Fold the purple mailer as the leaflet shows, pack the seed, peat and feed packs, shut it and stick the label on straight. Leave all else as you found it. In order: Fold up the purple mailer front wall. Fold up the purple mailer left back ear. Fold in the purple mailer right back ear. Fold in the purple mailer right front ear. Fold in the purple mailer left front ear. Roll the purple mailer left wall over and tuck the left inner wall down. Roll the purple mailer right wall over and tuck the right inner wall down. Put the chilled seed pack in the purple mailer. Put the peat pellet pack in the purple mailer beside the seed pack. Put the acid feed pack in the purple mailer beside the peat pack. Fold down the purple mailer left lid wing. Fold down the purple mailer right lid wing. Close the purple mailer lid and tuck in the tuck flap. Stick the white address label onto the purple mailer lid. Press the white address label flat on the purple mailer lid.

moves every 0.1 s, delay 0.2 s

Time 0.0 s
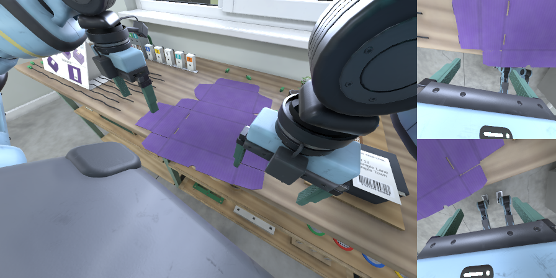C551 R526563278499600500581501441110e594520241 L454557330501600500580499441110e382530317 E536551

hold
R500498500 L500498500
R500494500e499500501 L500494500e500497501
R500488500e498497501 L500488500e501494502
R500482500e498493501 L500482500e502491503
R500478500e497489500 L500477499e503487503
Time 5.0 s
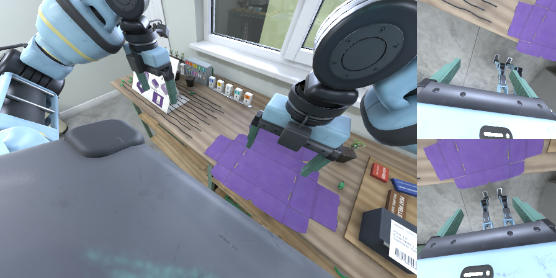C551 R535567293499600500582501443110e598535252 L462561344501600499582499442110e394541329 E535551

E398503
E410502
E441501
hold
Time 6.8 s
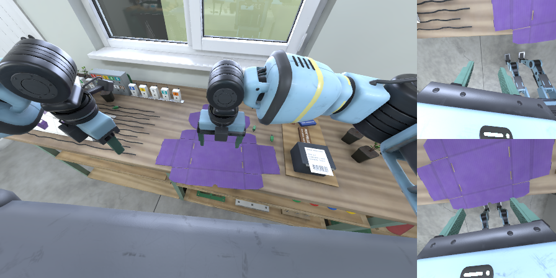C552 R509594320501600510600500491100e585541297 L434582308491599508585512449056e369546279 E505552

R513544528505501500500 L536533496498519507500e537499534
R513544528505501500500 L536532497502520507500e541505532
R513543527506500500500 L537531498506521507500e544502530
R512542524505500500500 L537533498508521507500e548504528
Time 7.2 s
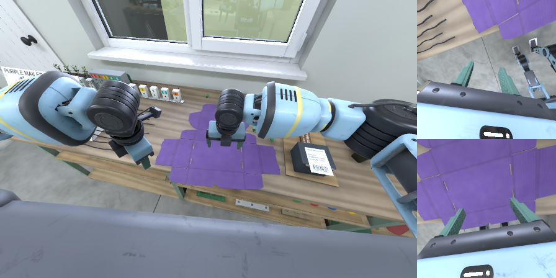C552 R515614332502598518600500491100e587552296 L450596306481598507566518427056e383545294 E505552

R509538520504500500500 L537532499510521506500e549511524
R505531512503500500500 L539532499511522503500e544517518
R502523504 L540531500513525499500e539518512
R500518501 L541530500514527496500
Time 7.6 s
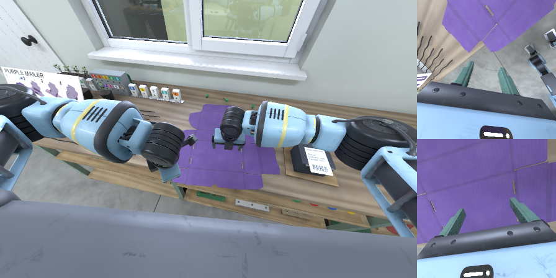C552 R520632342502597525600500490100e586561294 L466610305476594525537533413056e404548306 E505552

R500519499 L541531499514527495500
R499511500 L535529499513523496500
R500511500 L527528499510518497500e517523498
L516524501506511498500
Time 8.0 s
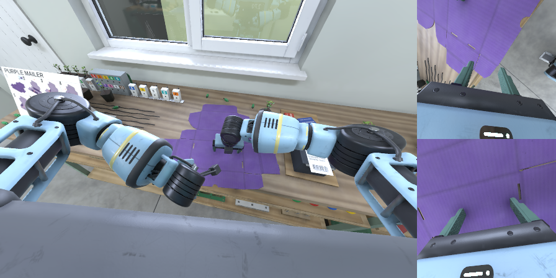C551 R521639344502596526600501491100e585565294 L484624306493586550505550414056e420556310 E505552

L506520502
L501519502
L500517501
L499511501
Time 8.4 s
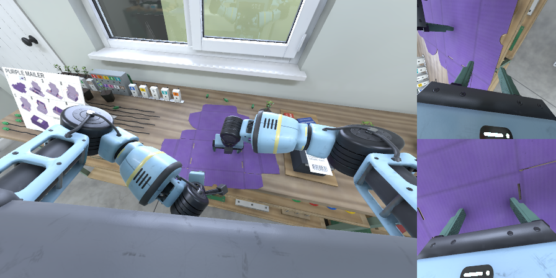C551 R521640344502596526600500491100e585566294 L492635305505581559492559420056e426565310 E505552

hold
hold
hold
hold
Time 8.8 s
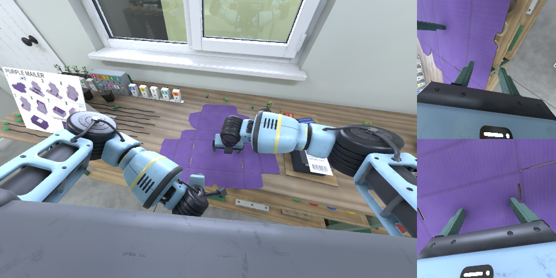C551 R521640344502596526600500491100e585566294 L491640305505581559492559420056e426568309 E505552

hold
L500499503
hold
L500500503
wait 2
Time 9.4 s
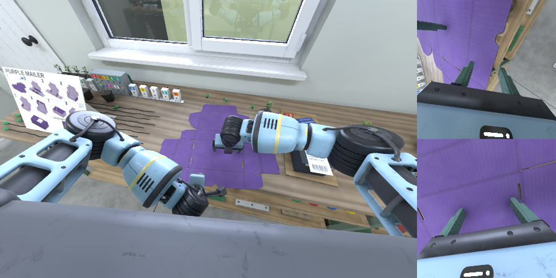C551 R521640344502596526600500491100e585566294 L492639306505581559492559420056e426568309 E505552

R500513500 L498503511
R500515500 L496504519499500500495
L497498516497500500500
L499489509494500500495
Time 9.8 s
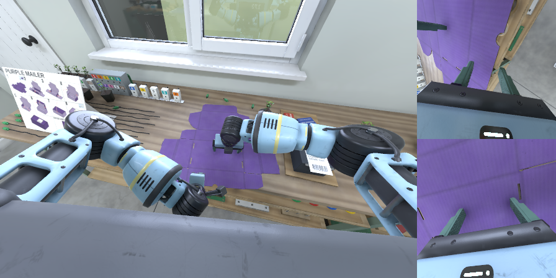C551 R521640344502596526600500491100e585566294 L491640307505581559492559420056e425567309 E505552

L500483507490500501500e491478504
L500481509486500501500e489474504
L501478512485501499500
L502476516486502496500
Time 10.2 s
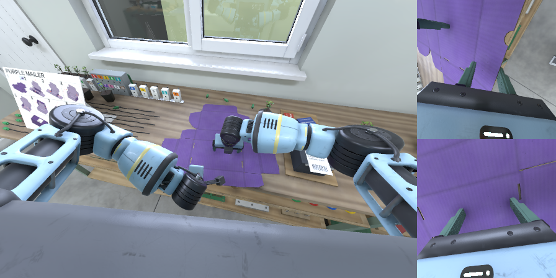C551 R521640345502596527600501490100e585566294 L490636311504586551491551414046e421562310 E505552

L502477525491503492500
L502481532496504490500
L502489538499504489500
L502497539500504489500
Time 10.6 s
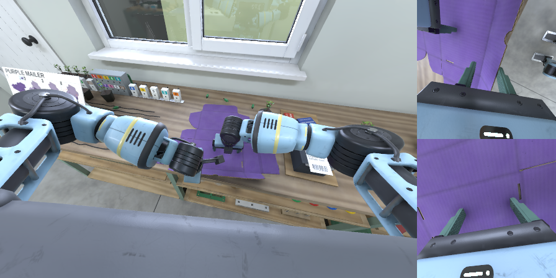C551 R521640344502596527599501490100e585566294 L491627316511594533491534406046e412552310 E505552

L502508538500504490500
L502518537500503491500
L501526531500502493500e500513498
L501529523500502496500
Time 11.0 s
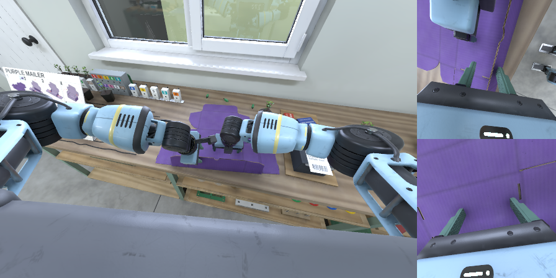C551 R521640345502596527599501490100e585566294 L493625331528591530491534406046e404552307 E505552

L500524516501501498500
L499519512
L499505504
L498491493
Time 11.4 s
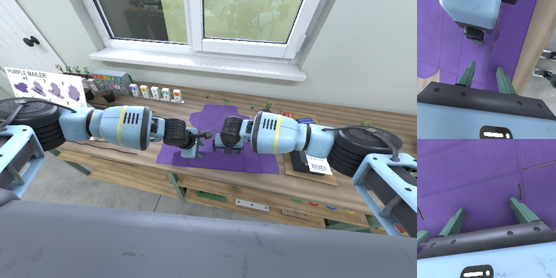C551 R521640346502596528599501490100e585566296 L494630339536589527490532406047e404555307 E505552

L498483481503498503500
L497483471502498505500
L498491470502498507500e506492504
L497496474501495508500
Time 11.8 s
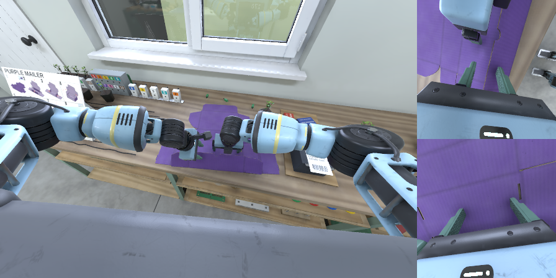C551 R520639344502596527599500490100e585566294 L493626333534590529491533406046e402553305 E505552

L491483481497485505500
L483469490493476501500
L477476505492471499500
L474492520491470498500
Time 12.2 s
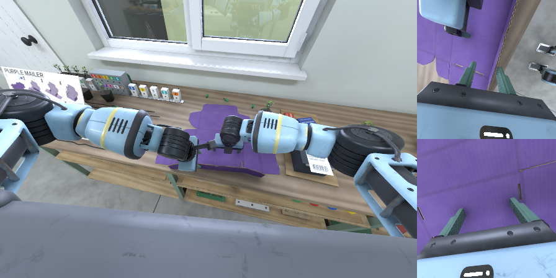C551 R520639344502596527599501490100e585566294 L490620321522592531498533405046e403550306 E505552

L473503529491469498500e489499494
L472507532491470499500e493499496
L472508532492470499500
L473510532492470499500
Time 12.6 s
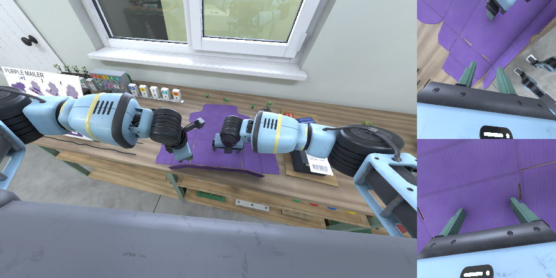C551 R521639344502596527599501490100e585566294 L480614327511596527541520411046e398547304 E505552

L477510533492471499500
L481513534492471499500
L488518538493473499500
L494523543494476499500e526511511
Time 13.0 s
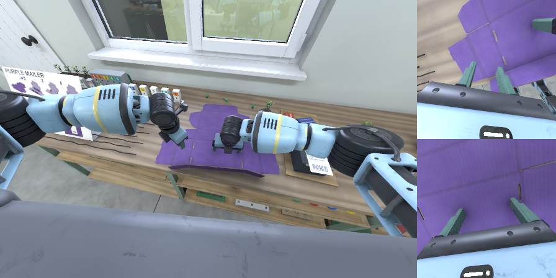C551 R521639344502596527599500490100e585566294 L469617341502599517576509436046e397549303 E505552

L500525543495479499500
L502525542495480500500
L503525537495482500500
L503526533497485500500
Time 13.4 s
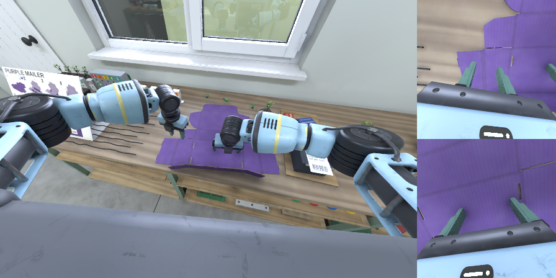C551 R521639344502596527599500490100e585566294 L466626358500600507595502468046e407555307 E505552

L502526522498490500500
L501524510
L500517503
hold
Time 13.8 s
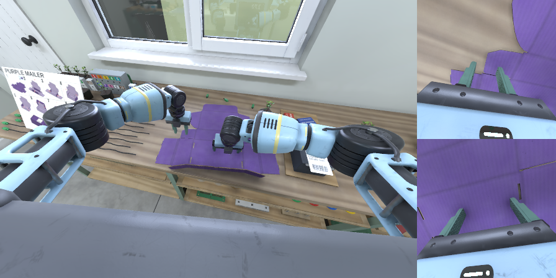C551 R520639344502596527599500490100e585566294 L467637370499600499600500490046e424562310 E505552

hold
L509505501500501496500
L518501501499501491500
L523501501
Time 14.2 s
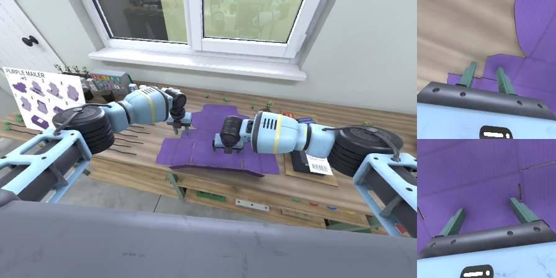C551 R521640345502596527599501490100e585566295 L467639372501600500600499491045e426564310 E505552

L517500501500501498500
L512498501
L511495500e501494501
L511490500500501497500
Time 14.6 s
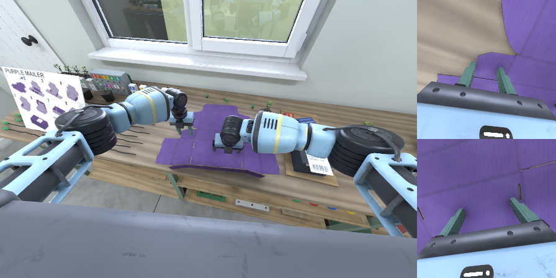C551 R521639344502596527599500490100e585566294 L472639371508600499599492491047e427565310 E505552

L512486500
L513484500500501496500
L514483499
L515484499499500496500
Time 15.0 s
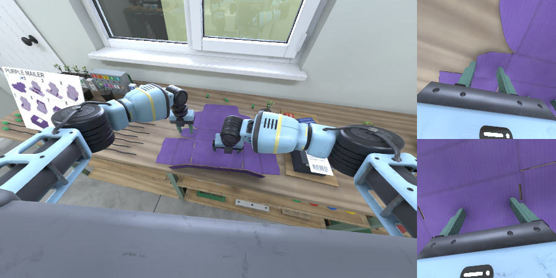C551 R521639344502596527599500490099e586566294 L473635371508600499599492490047e426562310 E505552

L514487499499500496500
L499500501499501493500
L483514502499501489500
L480525502498500487500
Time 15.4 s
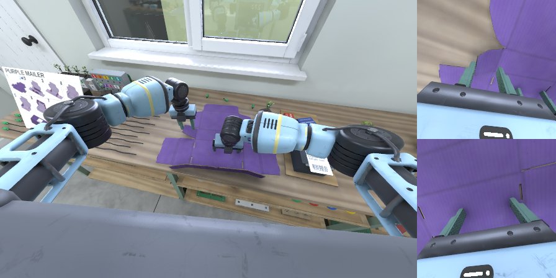C551 R521640344502596527599501490099e585566294 L477627371511599499599489490046e425559311 E505552

L489525502498500487500
L503516501499500490500
L510504501500500494500
L511494501500500497500e501495501
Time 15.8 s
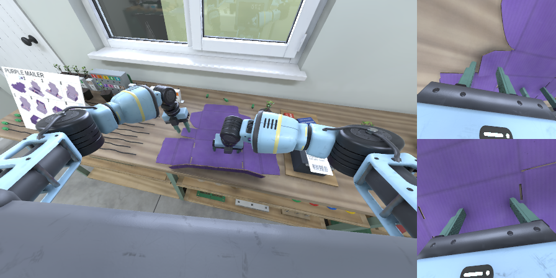C551 R521639344502596527599501490099e585566294 L471635371528596497595472490046e418566308 E505552

L508489500
L511483500500500502500
L514482500500500506500
L518483501501500510500
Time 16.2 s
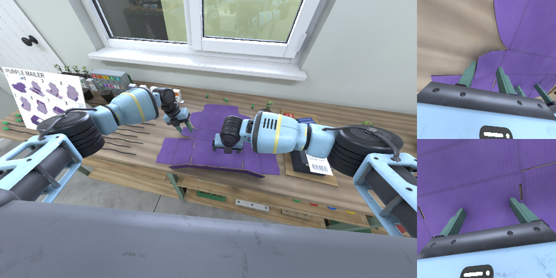C551 R521640344502596527599500490099e585566294 L474633371534594497594466490046e418566308 E505552

L519488502501500512500
L517495505499500513500
L512501509496500513500
L508504510496501511500
